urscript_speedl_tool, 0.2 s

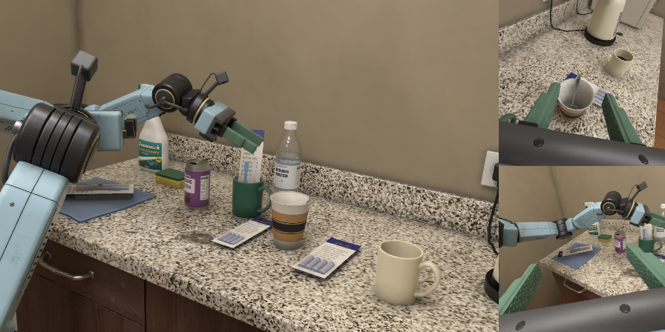R -224 161 735, -14 10 98, 99 -3 14, 110. L 23 265 1082, 87 45 -19, -22 1 -98, 55. Camera 492, 1 28 96, 100 -5 0

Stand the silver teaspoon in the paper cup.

halt
